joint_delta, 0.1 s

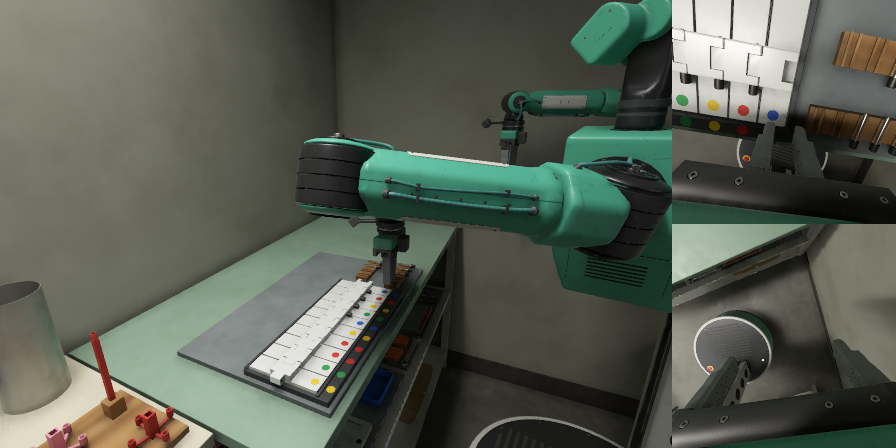R joints 24 111 -7 126 -64 92 -149, 360 -451 267, 0 0 -100, 0 -100 0, 110. L joints 104 42 -113 121 -88 73 -93, 479 164 65, 0 0 -100, 17 -98 0, 21. Torso joints 554. Base. Camera 84 869 465, 59 -75 -30, -79 -61 -4

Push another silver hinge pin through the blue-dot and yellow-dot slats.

R501499498500500500500500 L484413523475506496563500 B500500500
